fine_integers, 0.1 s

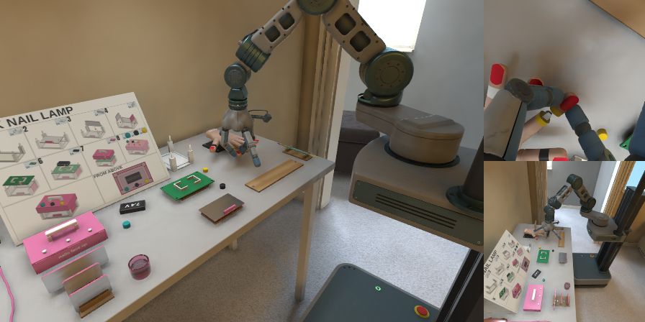R 568 99 57, 6 -2 -100, 34 94 0, 10, tips 0 -14 156, 125 0 136, 0 15 156, -126 0 136. Base. Camera -12 731 468, 59 -66 -46, -75 -66 -3
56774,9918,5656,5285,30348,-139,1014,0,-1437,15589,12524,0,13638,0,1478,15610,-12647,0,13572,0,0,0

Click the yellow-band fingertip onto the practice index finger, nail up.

57011,9690,5646,5482,30314,-147,0,0,1104,13966,12551,0,13632,0,-2587,12293,-12645,0,13584,0,0,-1
